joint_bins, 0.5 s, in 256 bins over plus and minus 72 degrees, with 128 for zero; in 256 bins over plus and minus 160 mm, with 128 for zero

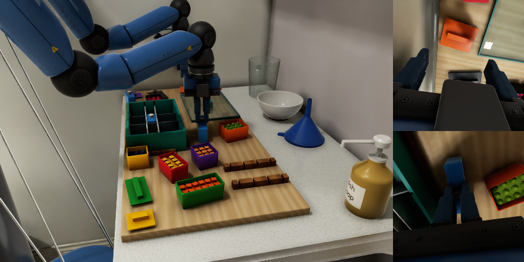R joints -22 21 83 0 -104 119, 527 -31 77, 0 0 -100, 99 -11 0, 13. L joints 18 20 90 0 -110 -18, 529 357 107, 0 0 -100, 0 -100 0, 94. Torso joints 831. Base. Camera 369 -827 445, 16 88 -45, 98 -18 -2

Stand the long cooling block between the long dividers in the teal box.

128 129 131 128 124 128 1 128 128 128 128 128 128 255 128 128 128 128
